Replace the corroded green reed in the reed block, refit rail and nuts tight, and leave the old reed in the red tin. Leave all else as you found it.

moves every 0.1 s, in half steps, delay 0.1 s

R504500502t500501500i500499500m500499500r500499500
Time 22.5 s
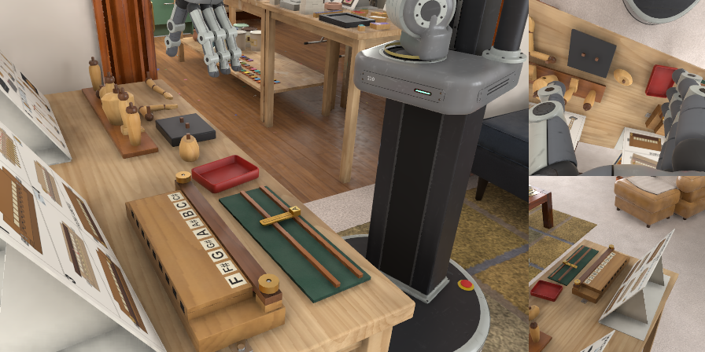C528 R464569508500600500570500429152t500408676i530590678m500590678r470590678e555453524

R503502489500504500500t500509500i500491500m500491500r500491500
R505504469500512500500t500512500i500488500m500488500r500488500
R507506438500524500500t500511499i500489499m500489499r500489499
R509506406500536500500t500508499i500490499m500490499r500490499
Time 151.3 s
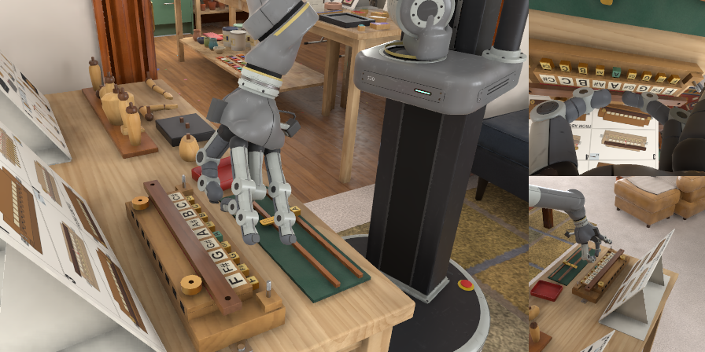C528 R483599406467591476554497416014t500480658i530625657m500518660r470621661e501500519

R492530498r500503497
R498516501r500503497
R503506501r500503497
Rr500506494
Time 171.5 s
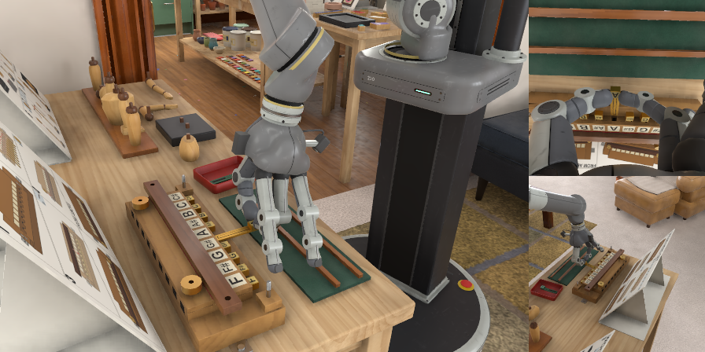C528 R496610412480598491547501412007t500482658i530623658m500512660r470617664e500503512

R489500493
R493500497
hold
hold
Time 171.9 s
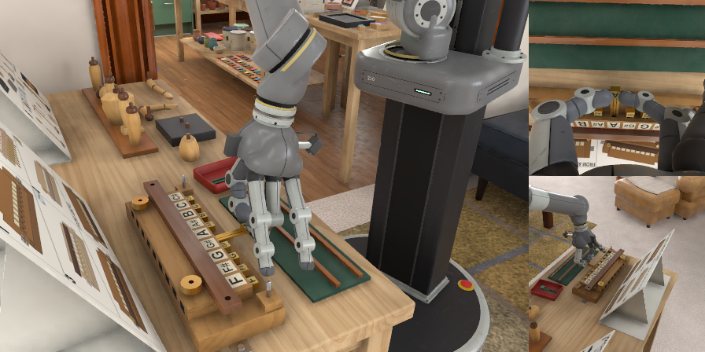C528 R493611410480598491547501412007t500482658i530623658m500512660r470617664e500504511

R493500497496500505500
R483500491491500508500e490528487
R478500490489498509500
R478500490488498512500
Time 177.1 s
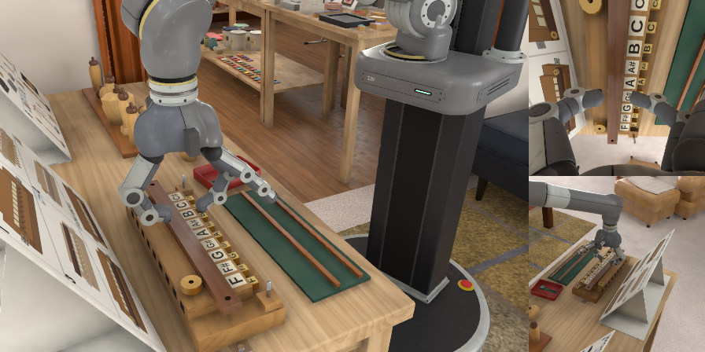C528 R471598399500600500588499547035t500469657i530625657m500528660r470624657e503507495

hold
R502500503
R502508503
R502520503
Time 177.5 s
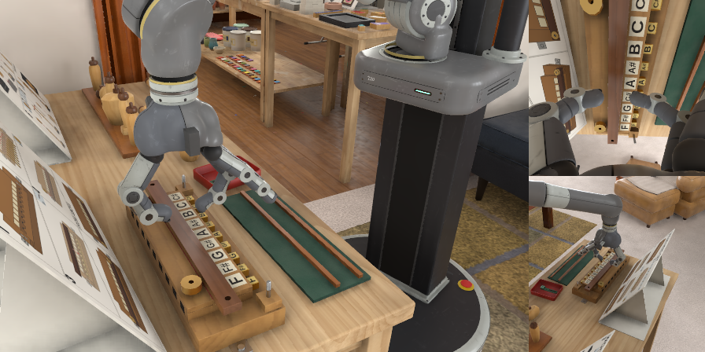C528 R470598399500600500588500547035t500469657i530625657m500528660r470624657e503507496

R504526502
R504524502
R504520502
R503520501
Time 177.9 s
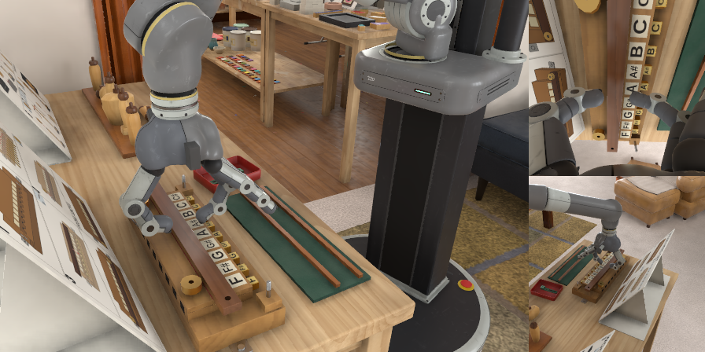C528 R470603399500600500588500547035t500469657i530625657m500528660r470624657e502509495

R503514501
R502506503
Re499536471
hold
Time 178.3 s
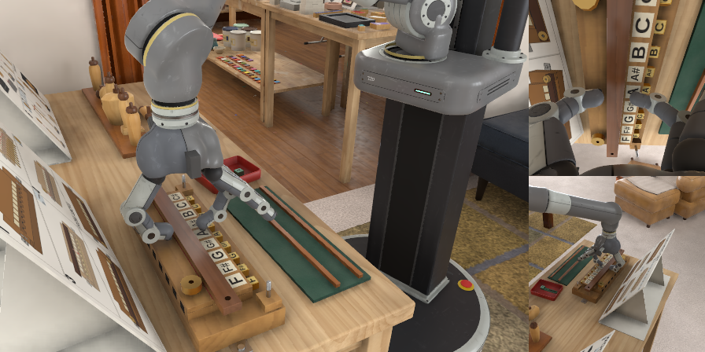C528 R470606399500600500588500547035t500469657i530625657m500528660r470624657e501510495

hold
Rt500503500m500499500
Rt500511500m500490500
Rt500513500m500488500
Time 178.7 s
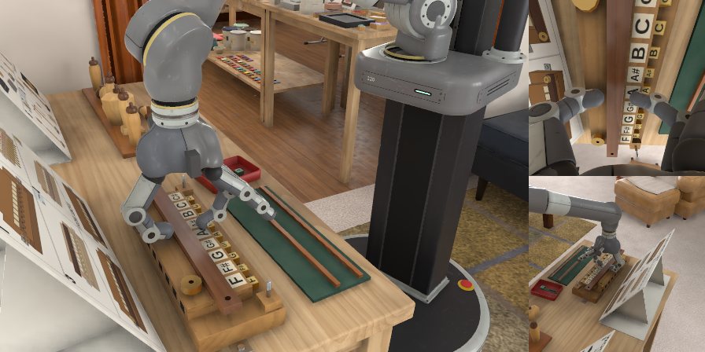C528 R470606399500600500588500547033t500471657i530625657m500528660r470624657e501511496

Rm500489500
Rt500498500i500499501m500499499r500499501
Rt500501498i500497503m500494496r500497503
Rt500504496i500493506m500489493r500494505
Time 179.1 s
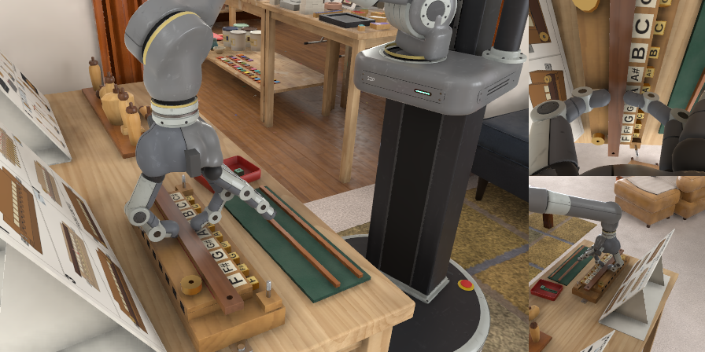C528 R470606399500600500588500547018t500478658i530625657m500519660r470624657e501511496

Rt500508495i500491507m500486493r500492506
Rt500509496i500492506r500492506
R504488502i500492506r500492506
R504474502i500492505r500492505
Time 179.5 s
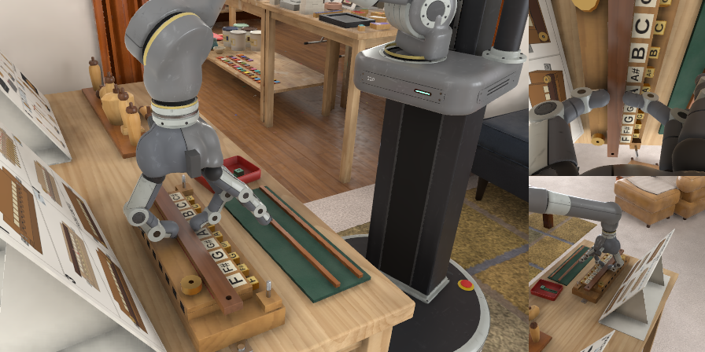C528 R470605399500600500588500547017t500478658i530615665m500518659r470615664e501511496

R511470507t500509495i500492505r500492505
R523474512i500492505m500487494r500492505
R536484518i500492505r500493504
R545494524i500492505r500493504
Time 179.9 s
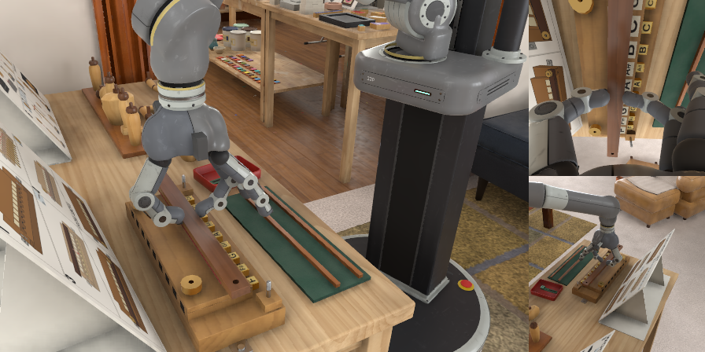C528 R474600401500600500588500547017t500478658i530605671m500518659r470606670e502507497

R545500524i500494503r500493504e495512496
R540500520e495516491
R527504514r500494503
R513506506i500497501
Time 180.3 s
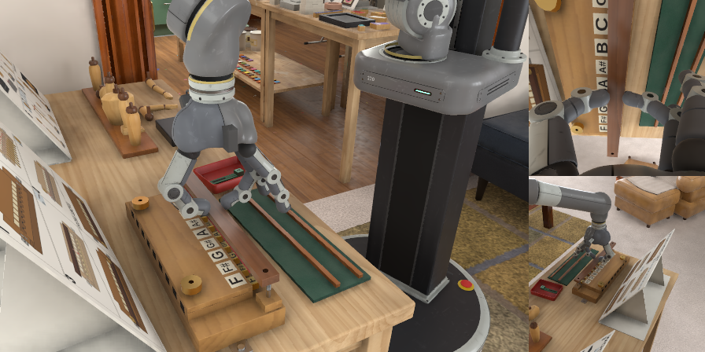C528 R482600405500600499588500547017t500478658i530598675m500518660r470598674e502503503

R504506502
hold
hold
R502504503
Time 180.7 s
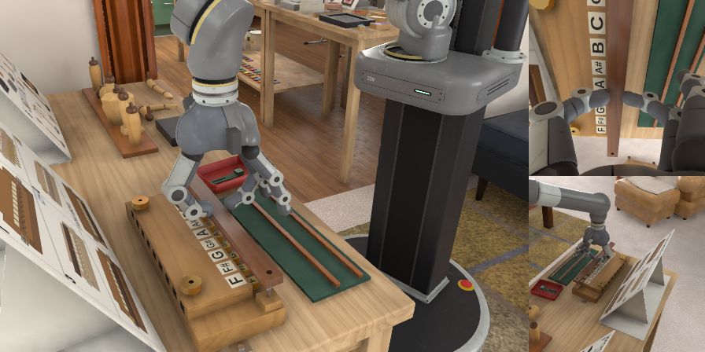C528 R483600405500600500588500547017t500478658i530595676m500518660r470595676e502503504

R500508504
R502510503
R503510501
R503508501
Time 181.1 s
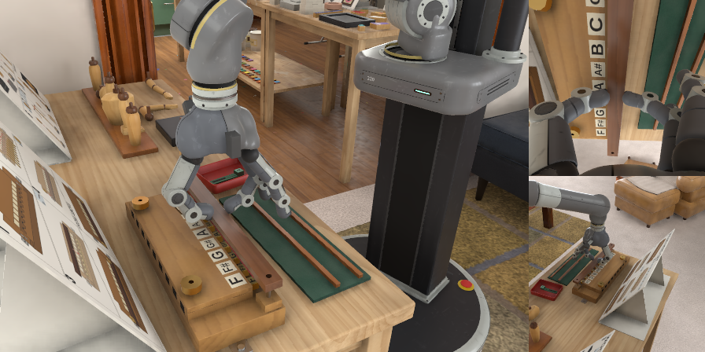C528 R483602406500600500588500547017t500478658i530595676m500518660r470595676e502503504

hold
hold
hold
R502504503
R502510503
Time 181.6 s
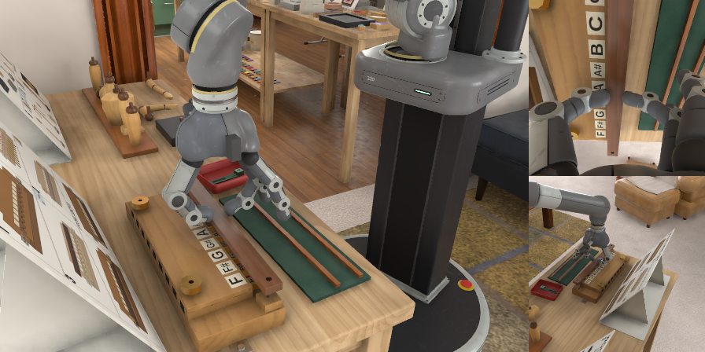C528 R483603406500600500588500547017t500478658i530595676m500518660r470595676e502504503

R501514502
R503514501
R504516502
R504516502
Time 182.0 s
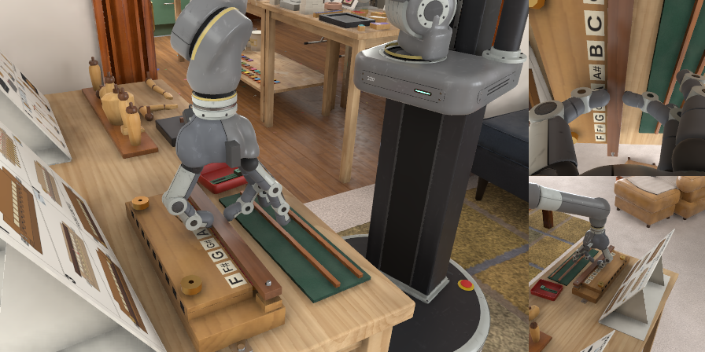C528 R483606406500600500588500547017t500478658i530595676m500518660r470595676e501505503

hold
hold
hold
Rt500505498m500493497
R501498502t500500501m500499500
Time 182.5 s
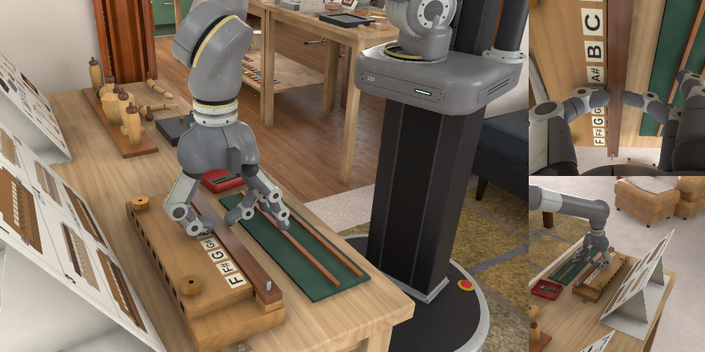C528 R483608406500600500588500547017t500478658i530595676m500518660r470595676e501506503

R501496502t500498500m500502500
R504492502t500497500m500503500
R504480502t500495499i500504498m500506500r500504498
R501470502t500491499i500516491m500510500r500515492e501514474
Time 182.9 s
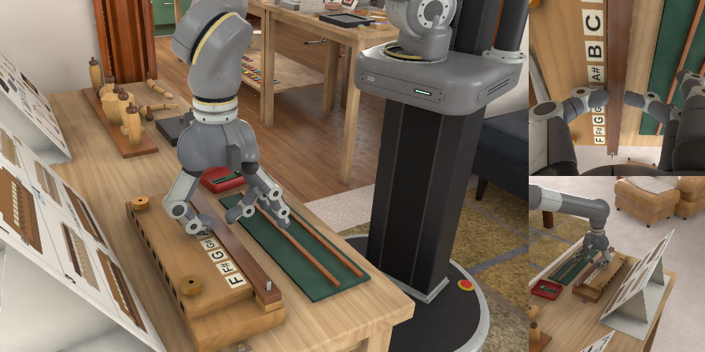C528 R483606406500600500588500547021t500476658i530595676m500520660r470595676e501506503

R501466502t500493500i500520489r500517491e501514474
R504468502i500519488r500516490
R503480501t500498500i500514490r500514490
Ri500506495r500512491
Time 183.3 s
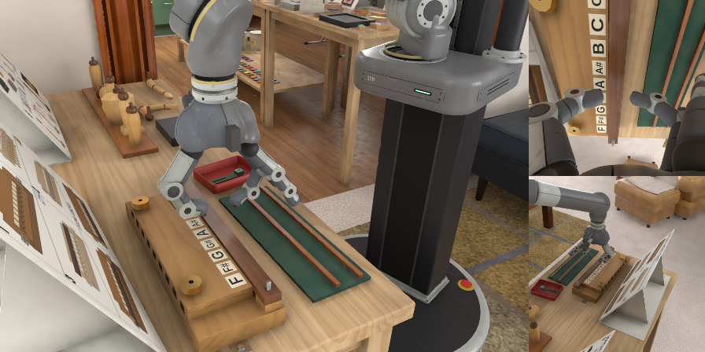C528 R483599406500600500588500547037t500469658i530617663m500529660r470613666e502502504

Ri500505496r500509493
Ri500505496
R502498503i500504496
R491486508
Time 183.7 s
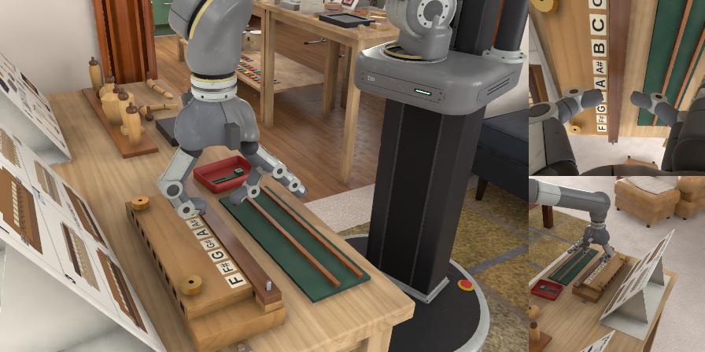C528 R483599406500600500588500547038t500468658i530623659m500529660r470624658e502502504

R473474516500504500500i500503497
R437480531500510500500i500505496
R404494546500514500500e484540489
R389502553500516500500i500503497e478552487
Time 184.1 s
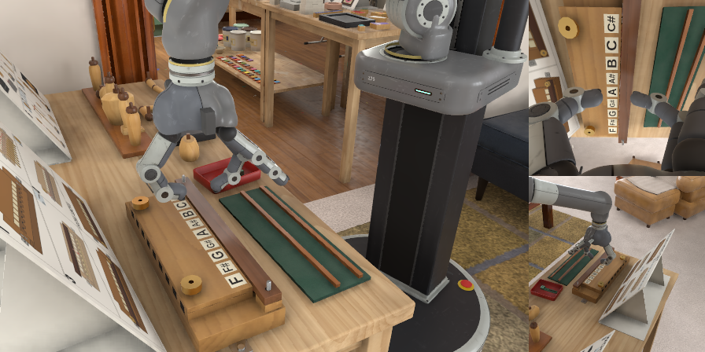C528 R472595410500600500591500542038t500468658i530624658m500529660r470624657e502500506

R393504551498514501500
R425512538498510501500
R460520522501506502500
R485520509501504502500
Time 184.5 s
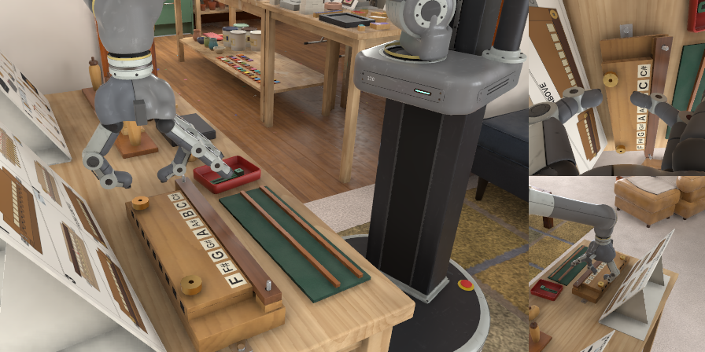C528 R451597420501600500594499534038t500468658i530625656m500529660r470624657e499505510

R499512503
R504506502
hold
hold
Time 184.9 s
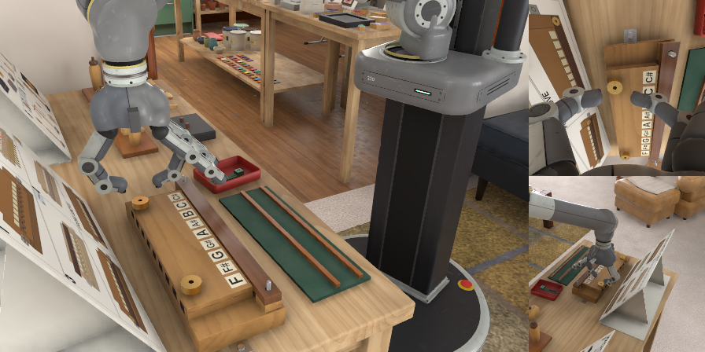C528 R450599420500600500595500533038t500468658i530625656m500529660r470624657e499507510

hold
R503512501
R503524501
R503528501
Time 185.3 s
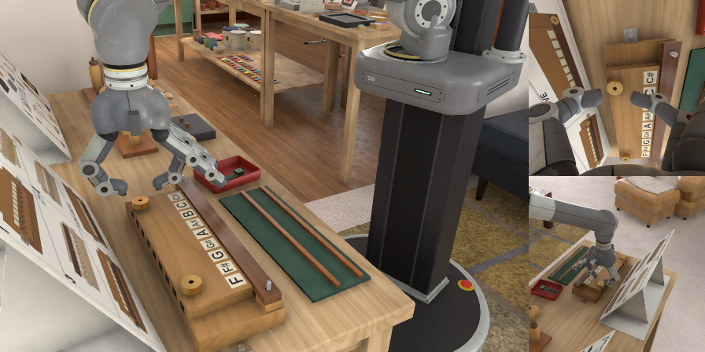C528 R450601420500600500595500532038t500468658i530625656m500529660r470624657e498508509

R504524502
R504514502
hold
hold
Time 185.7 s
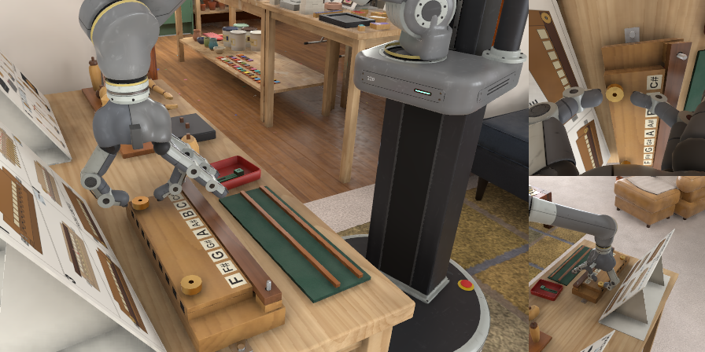C528 R450605420500600500595500533038t500468658i530625656m500529660r470624657e498510509

hold
Rt500509500m500492500
Rt500512500m500488500
Rt500511500m500488500
Rt500508500m500495500
R504500502t500496499i500499501m500499499
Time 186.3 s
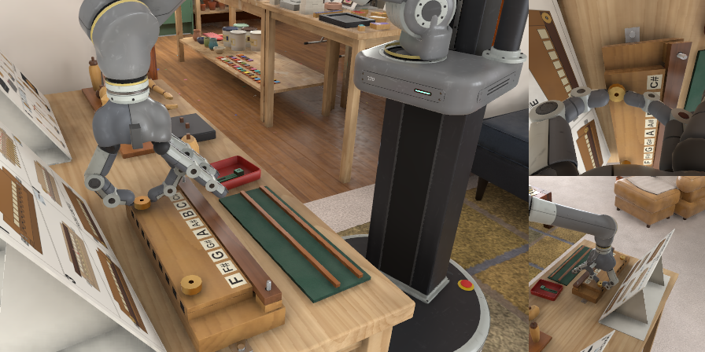C528 R450605420500600500595500533019t500477658i530625656m500520661r470624657e498510509

Rt500497498i500497503m500495497r500498502
Rt500499497i500493506m500491495r500494505
Rt500505498i500493506m500489496r500493506
Rt500506498i500492506r500492506
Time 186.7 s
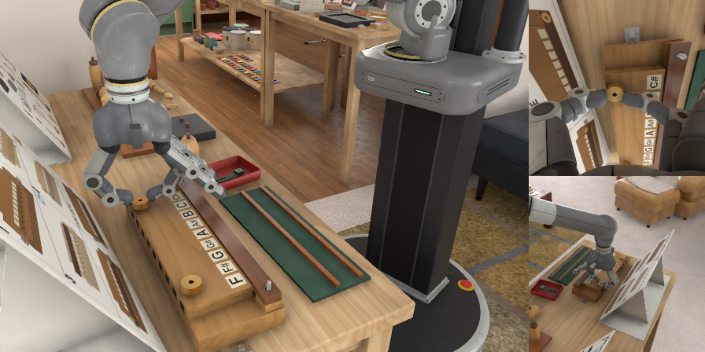C528 R450605420500600500595500533019t500474657i530621660m500517659r470621661e498510509

Ri500492506r500492506
R504492502t500507497i500492506r500492506
R504478502i500492505r500492505
R507466508i500492505r500492505e500516472
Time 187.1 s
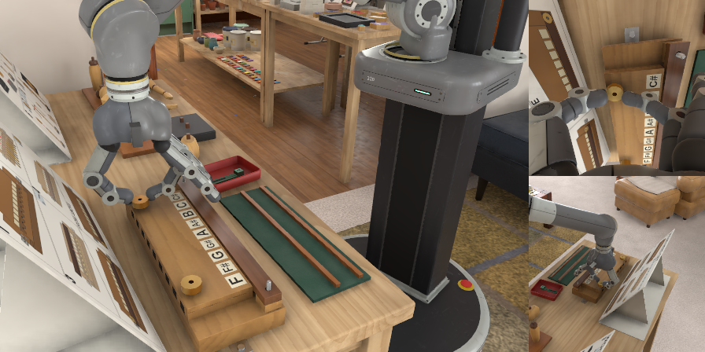C528 R450604420500600500595500533019t500475658i530611668m500517660r470611668e498509509

R512462516i500492505m500490495r500492505
R524470532i500492505r500492504
R541486552
R549496566
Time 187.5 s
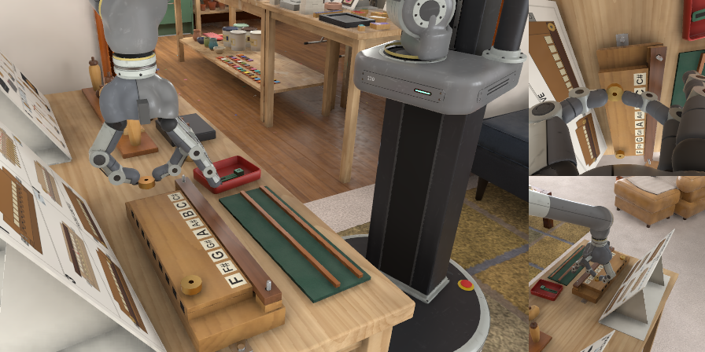C528 R453597423500600500595500533019t500475658i530603673m500517660r470602673e499504514

R548500569r500495502e500496539
R544504558500500500500e496506528
R532512541
R520514525
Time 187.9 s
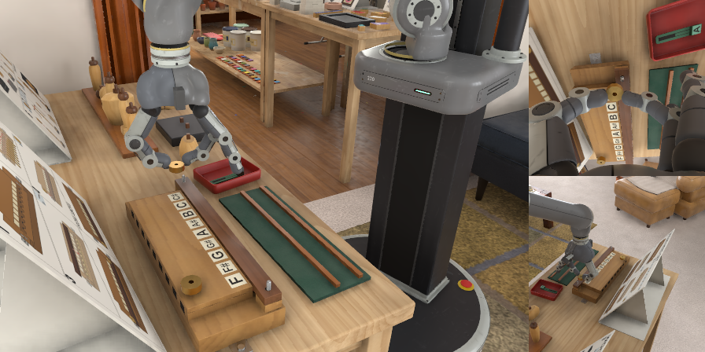C528 R463597438499600500595501533019t500475658i530600675m500517660r470596676e502498529

R509512511
R504508502
hold
hold
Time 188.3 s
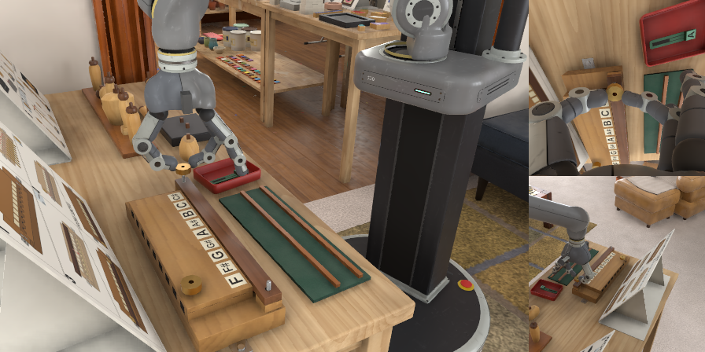C528 R465600440500600500595500533019t500475658i530600675m500517660r470595676e502497532

hold
R502504503
R502508503
R502510503
R503508501
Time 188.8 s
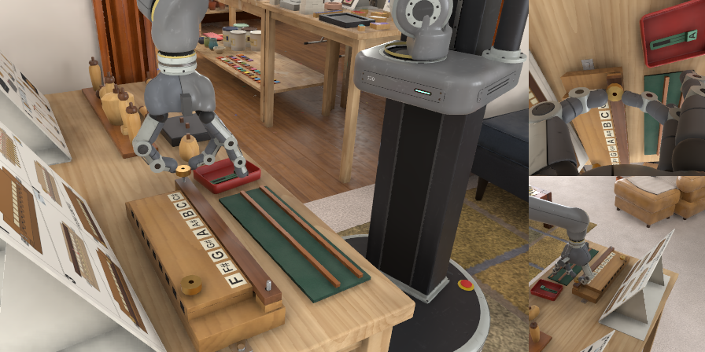C528 R465601440500600500595500533019t500475658i530600675m500517660r470595676e501498532

R503504501
hold
hold
R502504503
R503508501
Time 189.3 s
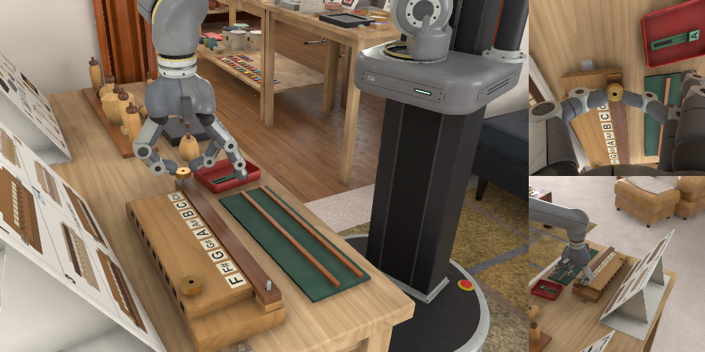C528 R465602440500600500595500533019t500475658i530600675m500517660r470595676e501499532

R503506501
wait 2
Rt500503499m500495498
R504498502t500500501m500499500
R504496502t500498500m500502500
R503492501t500497500m500503500
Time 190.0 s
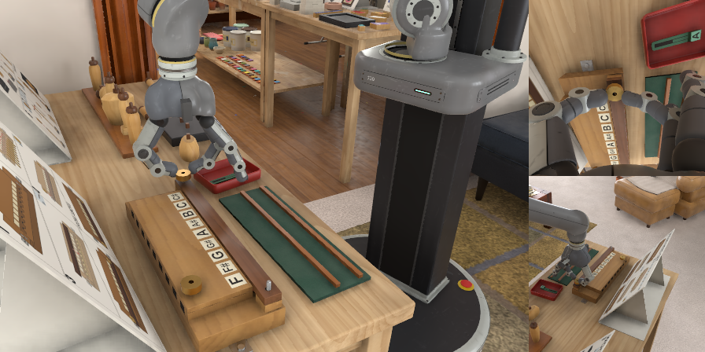C528 R465603440500600500595500533018t500475658i530600675m500517660r470595676e501499532

R501482502t500496499m500505500
R503474498t500492500i500510494m500511500r500512494
R508470474t500495500i500515491m500510500r500520489
R513470443i500515490r500520488e486526422
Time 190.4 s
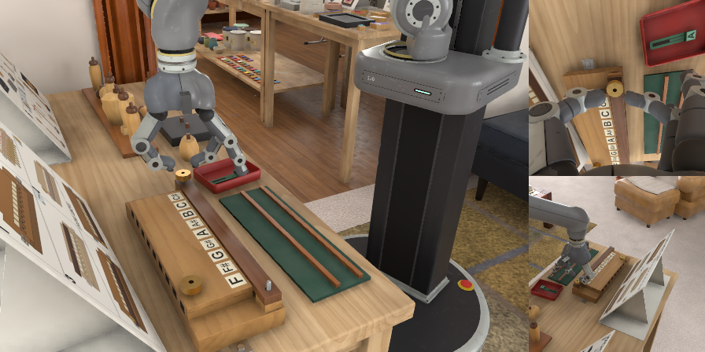C528 R465599440500600500595500533028t500471658i530601674m500522660r470598675e502497532

R519482407i500511491r500516489
R524496381r500511491
R526502368t500501500i500506495r500507494
R526500368t500501500i500507495e506564347
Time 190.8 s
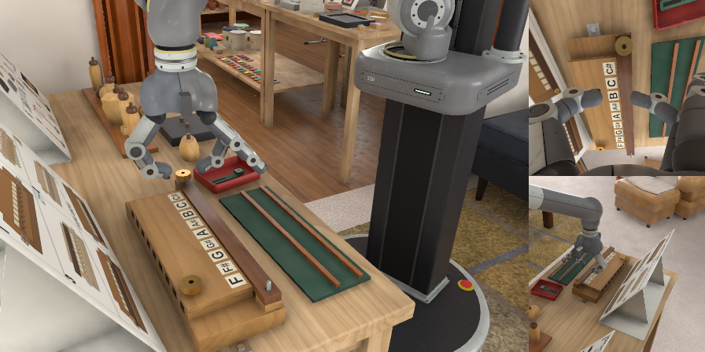C528 R468595421500600500595500533038t500468658i530614666m500529660r470621660e502499515

R528500371r500505496e517570345
R528502376e531574346
R526500389498500501500i500506494r500503497
R522502408
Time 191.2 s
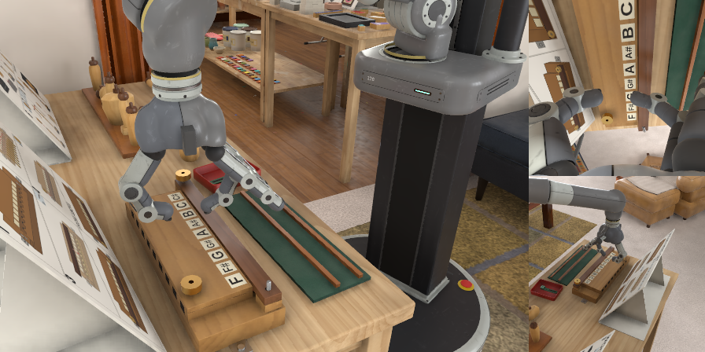C528 R473595391500600501595499533038t500468658i530620662m500529660r470624658e505508488

R517506424
R515516447
R511522472
R506518494
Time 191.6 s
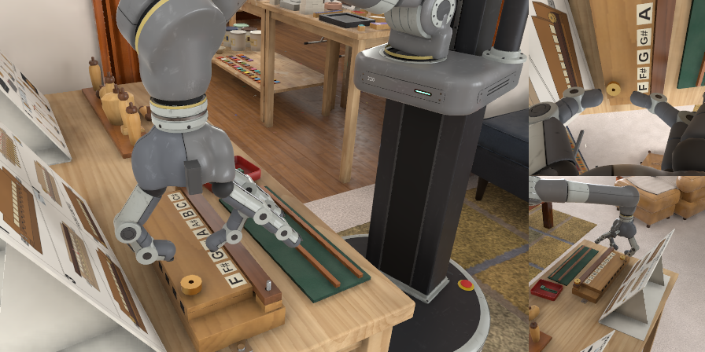C528 R477597373501600501595499532038t500468658i530624657m500529660r470625657e514516469

R505510504
hold
hold
hold
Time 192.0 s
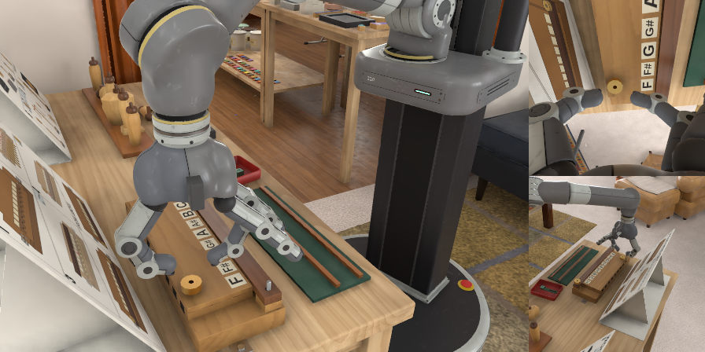C528 R477599371500600500595500533038t500468658i530624657m500529660r470625657e515518467

R504516507
R506528506
R506532506
R506526506
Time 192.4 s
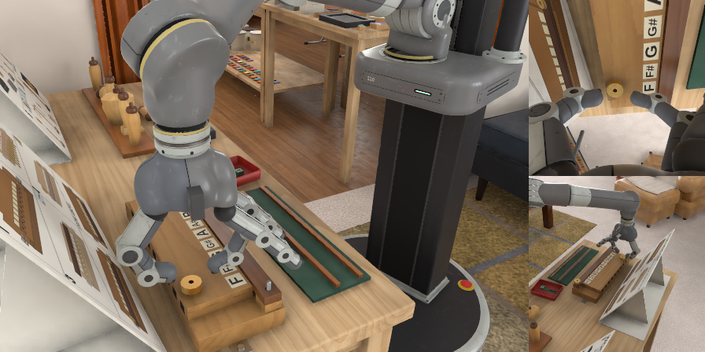C528 R477603371500600500595500532038t500468658i530624657m500529660r470625657e514519467

R504514507
hold
hold
hold
Rt500509500m500491500
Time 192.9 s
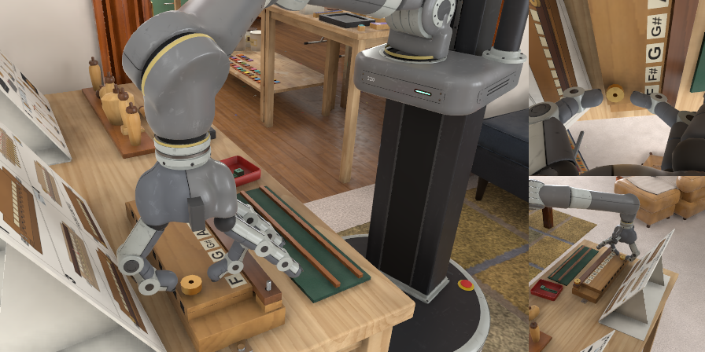C528 R477605371500600500595500533038t500468658i530624657m500529660r470625657e514521467

Rt500512500m500488500
Rt500511500m500488500
Rt500508500m500494500
Rt500496499m500498498
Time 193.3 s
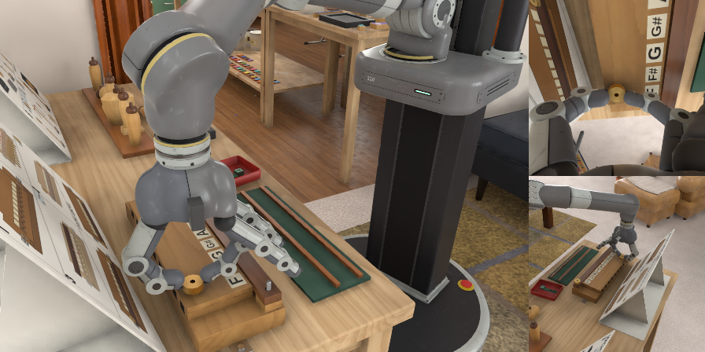C528 R477605371500600500595500532019t500478659i530624657m500520661r470625657e514521467

Rt500498498i500498502m500494496r500496503
Rt500500497i500495504m500491495r500493506
Ri500492506m500492496r500492506
R507494508t500506498i500492506m500491497r500492506
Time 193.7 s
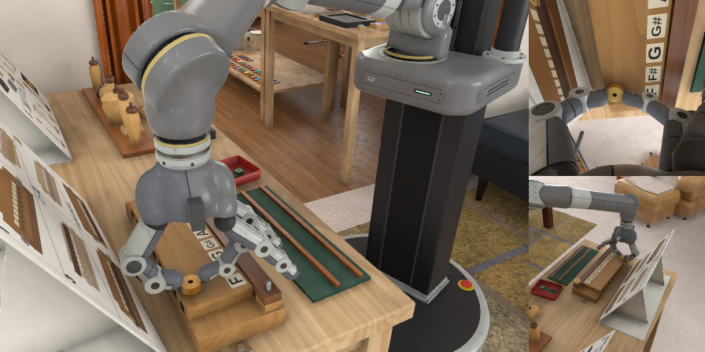C528 R477605371500600500595500533018t500475658i530621659m500517659r470620661e514521467

R506480506t500507497i500492506r500492506
R510466505i500492505m500491497r500492505
R521462508t500508497i500492505m500490496r500492505
R542470508t500507497i500493505r500492505e515516475
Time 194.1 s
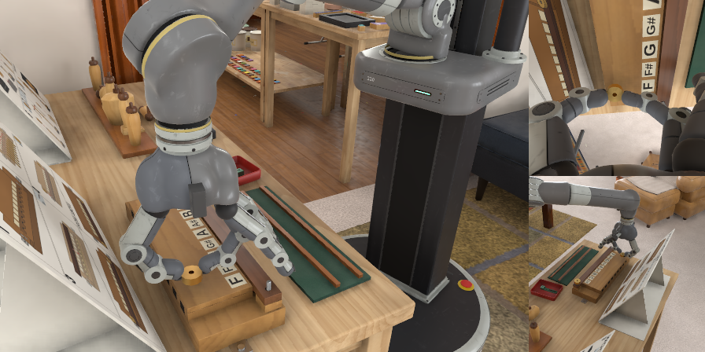C528 R478600371500600500595500533018t500475658i530611666m500517660r470610668e515518467

R565484503i500495504r500492505e509516480
R579500504i500494504r500492505
R583502502i500492504m500489494r500491504
R574504502i500491504r500493503
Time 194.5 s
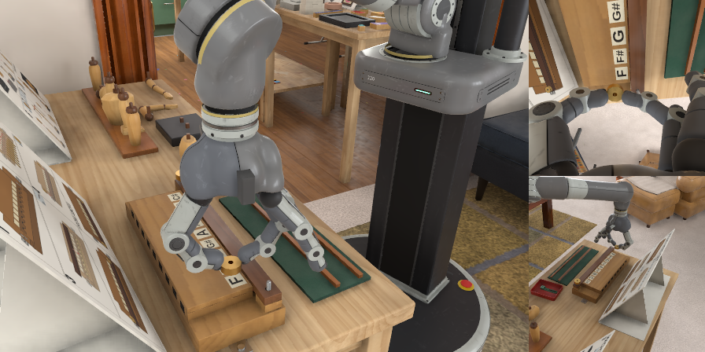C528 R492597371500600500595500532018t500476658i530604671m500517661r470600674e514513471

R553512503
R530516503i500495503
R514512503
R507506503
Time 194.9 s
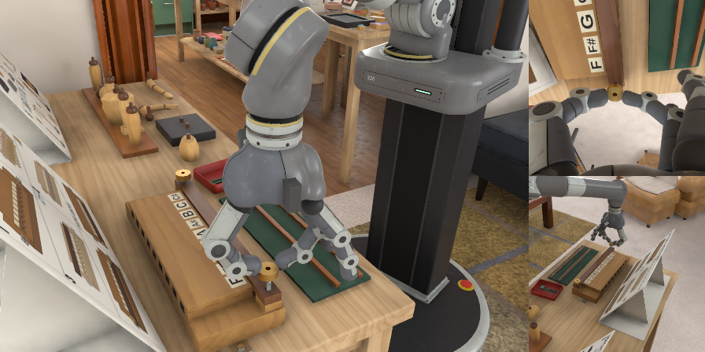C528 R502600371500600500595500532018t500476658i530596675m500517661r470595676e514510471

hold
R502502503
hold
hold
R501504502
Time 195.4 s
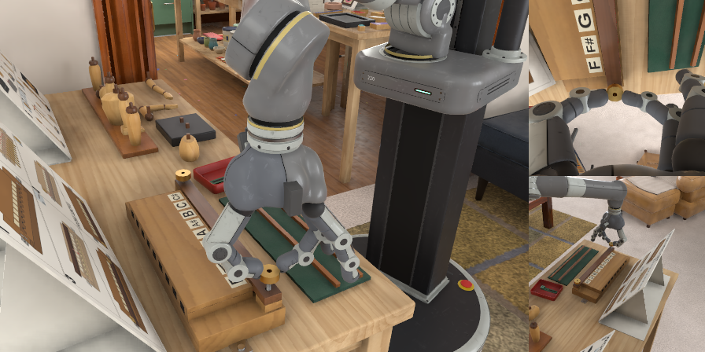C528 R502600371500600500595500532018t500476658i530594676m500517661r470595676e514511471

R501508502
R502510503
R503508505
hold
